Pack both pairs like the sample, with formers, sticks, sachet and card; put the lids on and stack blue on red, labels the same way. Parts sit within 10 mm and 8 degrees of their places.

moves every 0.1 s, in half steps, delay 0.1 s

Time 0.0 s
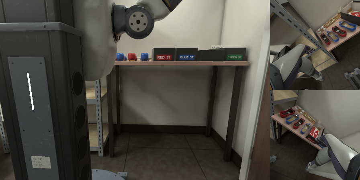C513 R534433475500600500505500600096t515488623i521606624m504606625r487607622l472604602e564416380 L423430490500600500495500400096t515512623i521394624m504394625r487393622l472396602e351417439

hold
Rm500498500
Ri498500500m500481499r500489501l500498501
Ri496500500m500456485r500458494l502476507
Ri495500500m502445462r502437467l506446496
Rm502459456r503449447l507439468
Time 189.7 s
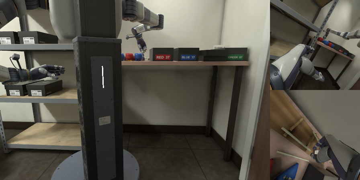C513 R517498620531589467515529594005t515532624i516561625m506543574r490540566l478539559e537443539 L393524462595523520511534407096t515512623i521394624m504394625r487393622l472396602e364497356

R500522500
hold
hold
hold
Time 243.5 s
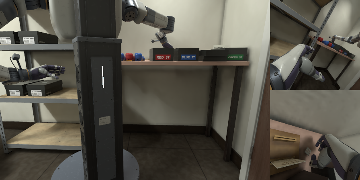C513 R577503620519597485562500579020t517523607i517571608m507544574r490540566l478539560e553449524 L393524463595523520511534407096t515512623i521394624m504394625r487393622l472396602e364497356

R497510500500510500500
R497520500500518500500
R496532502500516500500
R499536502500510500500
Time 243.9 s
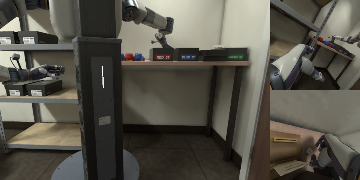C513 R576505620518597484568500574020t517523607i517571608m507544574r490540566l478539560e551451526 L393524463595523520511534407096t515512623i521394624m504394625r487393622l472396602e364497356

R500534500
R501526498
R500514500
hold
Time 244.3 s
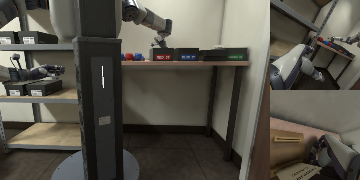C513 R576511620517597484570500572020t517523607i517571608m507544574r490540566l478539560e550453527 L393524463595523520511534407096t515512623i521394624m504394625r487393622l472396602e364497356

Ri499500500
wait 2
Rt500505500i500496501
hold
Ri501495501
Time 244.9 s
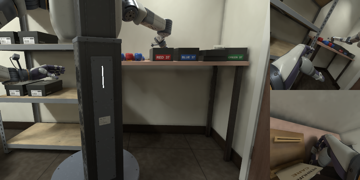C513 R576511620518597484570499572017t517525607i517570608m507544574r490540566l478539560e550453527 L393524463595523520511534407096t515512623i521394624m504394625r487393622l472396602e364497356

Ri501495500
Rt501501500i501495500
Rt500497500i500497500
Rt500500499i500499499r500500499l501500499
Rt500502498i500498499m500500497r500500497l501500497
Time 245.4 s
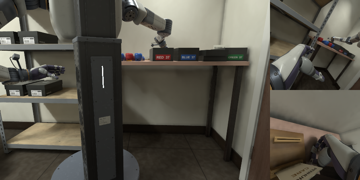C513 R576511620518597484570499572013t517527607i518565608m507544574r490540566l478539560e549453527 L393524463595523520511534407096t515512623i521394624m504394625r487393622l472396602e364497356

R500488500
R500458500t500504499i500497500m500500497r500500497l501500497
R494424501i501496499m500500497r500500497l501500497
R483398500t500501500i501497499m500500497r500500497
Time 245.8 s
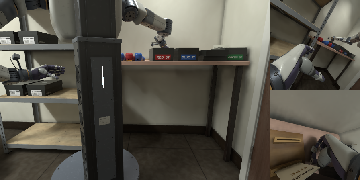C513 R576508620517597483570500572011t517528606i518565608m507544571r490540563l479539557e550452527 L393524463595523520511534407096t515512623i521394624m504394625r487393622l472396602e364497356

R458394500500502500500m500500497r500501498l500501499
R428408501i500497499
R401434501499504502500r500502499
R386460502499506502500
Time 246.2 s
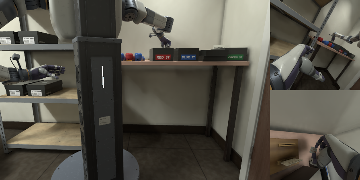C513 R568488620517597484570499571011t517528606i518565608m507544568r490540560l479540555e550448527 L393524462595523520511534407096t515512623i521394624m504394625r487393622l472396602e364497356

R378484502t500502499l500501499e468510528
R376502502498504499500t500503499i501495498m500500499e461510534
R393532502498504499500m500501498r499501498
R420568502500504500500l500500499
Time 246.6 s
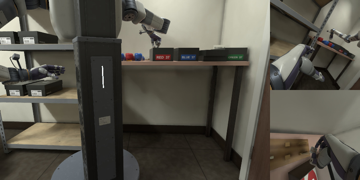C513 R545483620517597483572500569011t518528606i518565608m507544567r490541560l479541554e544450533 L393524463595523520511534407096t515512623i521394624m504394625r487393622l472396602e364497356

R450586501
R473574500499502502500t500502499i501497499
R486548500i500497499m500499501r500500501l501500501
Rm500499502
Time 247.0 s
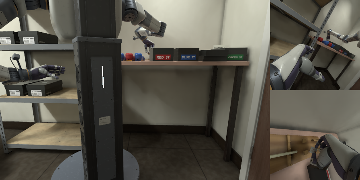C513 R533497620516597482574500567011t518528607i518564608m507545566r490542558l478541553e540455535 L393524463595523520511534407096t515512623i521394624m504394625r487393622l472396602e364497356

R498504499r500499502
hold
hold
R503518500
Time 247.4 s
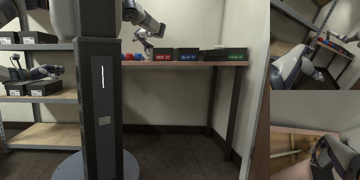C513 R532500620516597482574500567011t518528607i518564608m507544567r490541560l479541554e539456536 L393524463595523520511534407096t515512623i521394624m504394625r487393622l472396602e364497356

R502536497
R501540498
R500528500
R500514500
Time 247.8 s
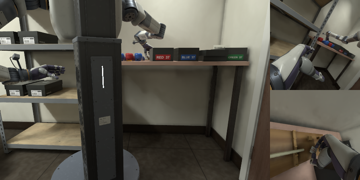C513 R532506620516597482574500567011t518528607i518564608m507544567r490541560l479541554e540458535 L393524463595523520511534407096t515512623i521394624m504394625r487393622l472396602e364497356

hold
R500504500
hold
Rt499502499i501496498
